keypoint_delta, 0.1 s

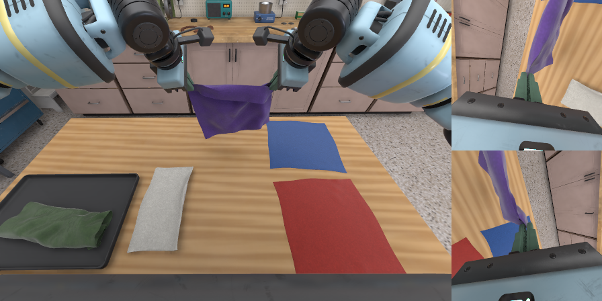R 132 235 446, -12 82 56, 5 -56 83, 3. L -99 235 442, 15 81 56, 4 56 -83, 3. Base. Head 0 49. Camera 1357, 0 75 66, 100 0 0

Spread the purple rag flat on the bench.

R500500500500502497501497504 L500500500500502496500497504 B500500500
